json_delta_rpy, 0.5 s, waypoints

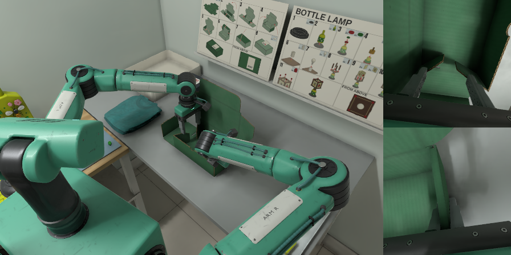R 593 -64 21, 48 -9 -87, -21 -98 -1, 10. L 643 136 82, 1 -1 -100, -97 23 -1, 73. Base. Camera -18 -377 837, 58 45 -67, 57 -82 -5

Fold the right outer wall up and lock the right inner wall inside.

{"right": {"position": {"x": 2.7, "y": -4.7, "z": -25.8}, "rotation": {"roll": -0.3, "pitch": -1.0, "yaw": 0.0}, "grip": 0.08}, "left": {"position": {"x": -2.0, "y": 2.5, "z": -14.7}, "rotation": {"roll": 0.5, "pitch": 0.3, "yaw": -0.3}, "grip": 0.68}, "base": {"forward": -0.1, "left": 0.0, "turn_left": 0.0}}
